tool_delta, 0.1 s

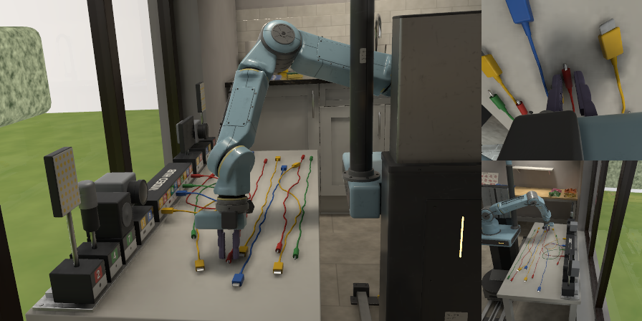R -42 451 924, -4 98 -21, -99 -1 15, 18. Base. Camera 469, -2 26 97, 100 6 0

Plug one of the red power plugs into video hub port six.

R499499504500500500500 B500500500
